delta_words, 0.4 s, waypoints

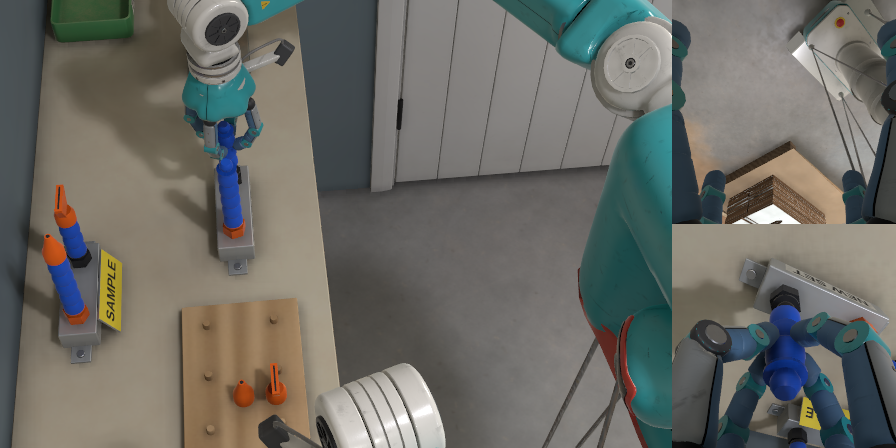R -137 1004 858, 0 100 0, -26 0 -97, 16, tips 0 -14 122, 15 0 122, 0 15 122, -14 0 123. L 28 858 304, 0 100 0, -25 0 97, 126, tips 0 73 123, 73 0 123, 0 -73 123, -73 0 123. Base. Camera 1965, 0 81 59, 100 0 0

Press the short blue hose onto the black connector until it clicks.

R down 11 tipaway 0 close 14t500529478i462500465m500461465r539500464 L right 1 B500500500
